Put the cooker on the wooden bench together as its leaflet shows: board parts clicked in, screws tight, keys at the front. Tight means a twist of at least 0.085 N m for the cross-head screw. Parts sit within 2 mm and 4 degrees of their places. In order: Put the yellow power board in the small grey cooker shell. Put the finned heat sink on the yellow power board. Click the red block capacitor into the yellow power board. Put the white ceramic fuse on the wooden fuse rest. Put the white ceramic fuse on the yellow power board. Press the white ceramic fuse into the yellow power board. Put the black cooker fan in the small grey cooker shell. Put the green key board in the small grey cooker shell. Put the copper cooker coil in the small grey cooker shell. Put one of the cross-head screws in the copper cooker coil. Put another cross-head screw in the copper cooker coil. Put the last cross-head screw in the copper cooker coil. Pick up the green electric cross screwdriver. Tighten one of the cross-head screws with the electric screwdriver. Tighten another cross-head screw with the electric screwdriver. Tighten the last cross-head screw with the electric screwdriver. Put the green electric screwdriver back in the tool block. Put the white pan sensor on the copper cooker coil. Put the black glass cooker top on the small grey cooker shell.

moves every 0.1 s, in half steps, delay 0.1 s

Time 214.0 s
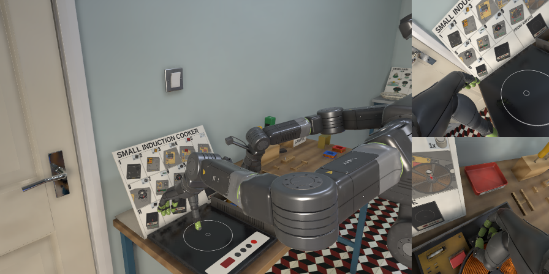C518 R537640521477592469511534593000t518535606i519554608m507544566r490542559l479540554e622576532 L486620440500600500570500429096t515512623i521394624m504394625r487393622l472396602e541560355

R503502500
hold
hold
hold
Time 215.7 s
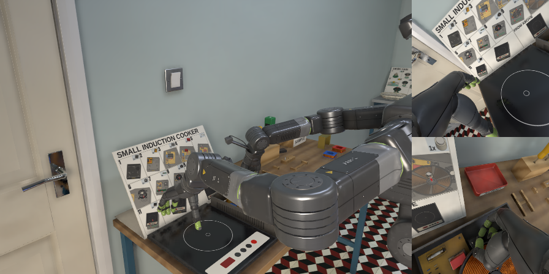C518 R537640522477592469511534593000t518535606i519554607m507544566r490542559l479540554e622576532 L486620440500600500570500429096t515512623i521394624m504394625r487393622l472396602e541560355

R503504500
hold
hold
hold
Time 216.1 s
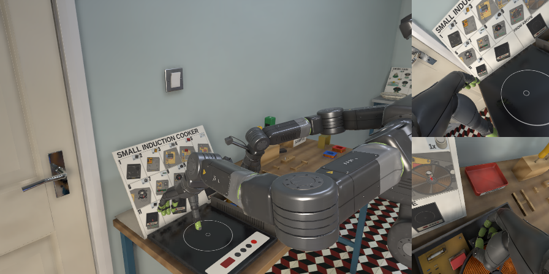C518 R537640522477592469511534593000t518535606i519554607m507544566r490542559l479540554e622576531 L486620440500600500570500429096t515512623i521394624m504394625r487393622l472396602e541560355

hold
hold
R503496500
R504492501
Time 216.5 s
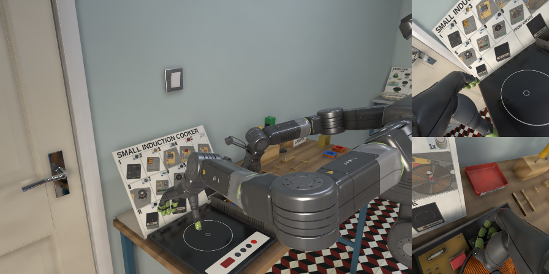C518 R537640522477592469511534593000t518535606i519554607m507544566r490542559l479540554e622576531 L486620440500600500570500429096t515512623i521394624m504394625r487393622l472396602e541560355

R503492500
hold
hold
hold
R503498497
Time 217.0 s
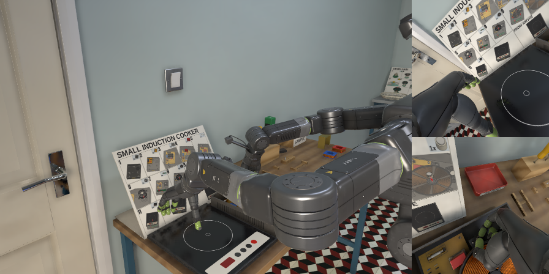C518 R537640522477592469511534593000t518535606i519554607m507544566r490542559l479540554e622576532 L486620440500600500570500429096t515512623i521394624m504394625r487393622l472396602e541560355

R503498494
R503500494
R503502497
R504504499
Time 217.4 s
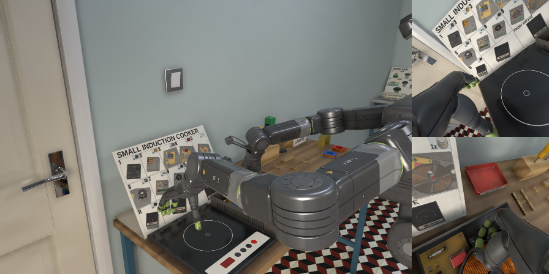C518 R537640521478592469511534593000t518535606i519554607m507544566r490542559l479540554e622576531 L486620440500600500570500429096t515512623i521394624m504394625r487393622l472396602e541560355

R503502500
R503500500
hold
R503498500
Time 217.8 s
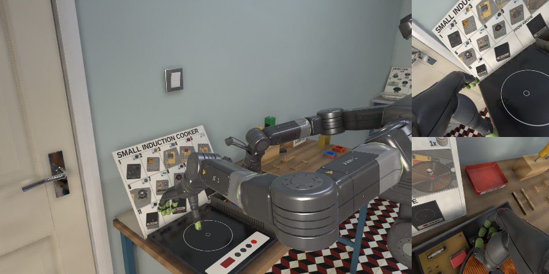C518 R537641521477592469511534593000t518535606i519554607m507544566r490542559l479540554e622577531 L486620440500600500570500429096t515512623i521394624m504394625r487393622l472396602e541560355

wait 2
R503500500
hold
R503502500
R503502500
hold
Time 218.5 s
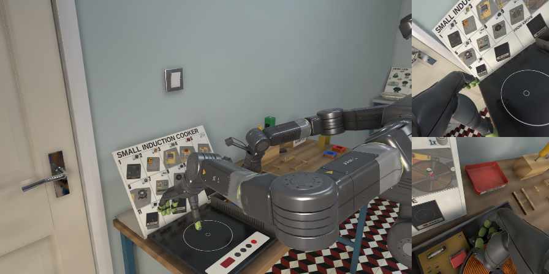C518 R537641521477592469511534593000t518535606i519554607m507544566r490542559l479540554e622577531 L486620440500600500570500429096t515512623i521394624m504394625r487393622l472396602e541560355

hold
hold
hold
hold
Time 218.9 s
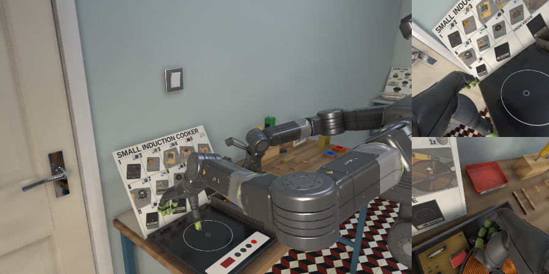C518 R537641521477592469511534593000t518535606i519553607m507544566r490542559l479540554e622577531 L486620440500600500570500429096t515512623i521394624m504394625r487393622l472396602e541560355

R501496501
R501492501
R503492500
R503494500
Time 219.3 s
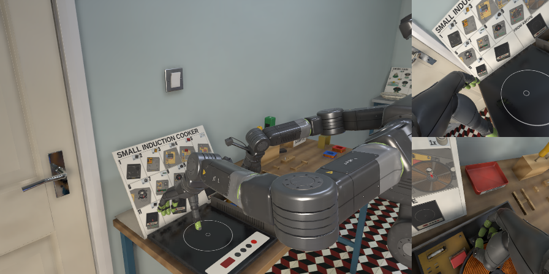C518 R537641521477592469511534593000t518535606i519554607m507544566r490542559l479540554e622577531 L486620440500600500570500429096t515512623i521394624m504394625r487393622l472396602e541560355

hold
hold
hold
R501498501
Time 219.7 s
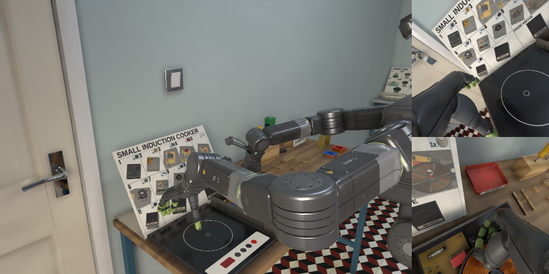C518 R537640521477592469511534593000t518535606i519554607m507544566r490542559l479540554e622577531 L486620440500600500570500429096t515512623i521394624m504394625r487393622l472396602e541560355

R501500501
R501504501
R503506500
hold
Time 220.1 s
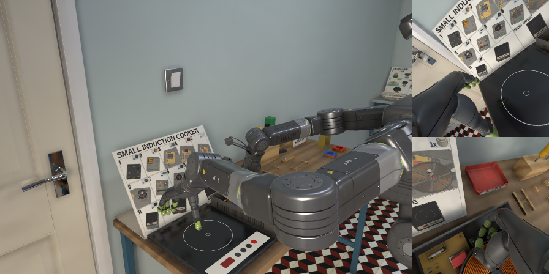C518 R537641521477592469511534593000t518535606i519554607m507544566r490542559l479540554e622577531 L486620440500600500570500429096t515512623i521394624m504394625r487393622l472396602e541560355

hold
hold
hold
hold
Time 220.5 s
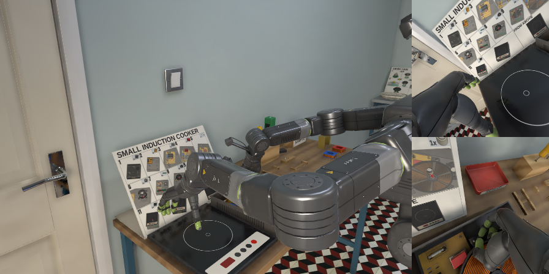C518 R537641521477592469511534593000t518535606i519554607m507544566r490542559l479540554e622577531 L486620440500600500570500429096t515512623i521394624m504394625r487393622l472396602e541560355

hold
R503498500
R503492500
hold
hold
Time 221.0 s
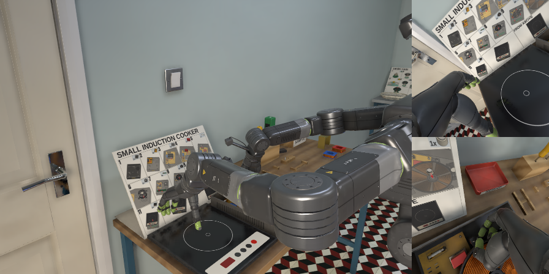C518 R537640521477592469511534593000t518535606i519554607m507544566r490542559l479540554e622577531 L486620440500600500570500429096t515512623i521394624m504394625r487393622l472396602e541560355

hold
hold
R503498497
R503500497
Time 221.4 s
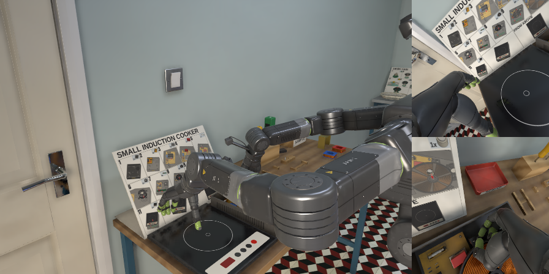C518 R537640521477592469511534593000t518535606i519554607m507544566r490542559l479540554e622577531 L486620440500600500570500429096t515512623i521394624m504394625r487393622l472396602e541560355

R503504497
R503504500
R503504500
hold
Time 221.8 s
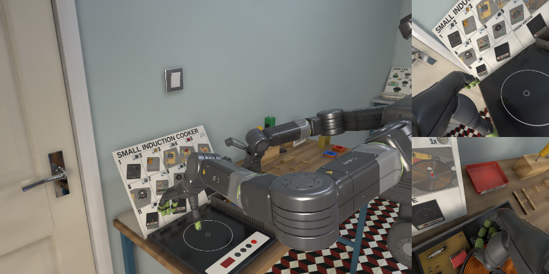C518 R537641521477592469511534593000t518535606i519554607m507544566r490542559l479540554e622577531 L486620440500600500570500429096t515512623i521394624m504394625r487393622l472396602e541560355

hold
hold
hold
hold
R503500500
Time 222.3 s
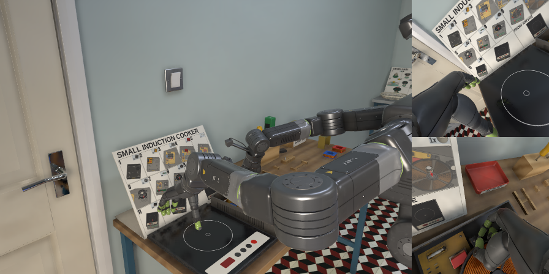C518 R537642521477592469511534593000t518535606i519554608m507544566r490542559l479540554e622578531 L486620440500600500570500429096t515512623i521394624m504394625r487393622l472396602e541560355

R503502500
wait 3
Rt500502499i500498499
Rt500500501i500499500
Rt500499500i500501500
Rt500498500i500502500
Rt500497500i500503500
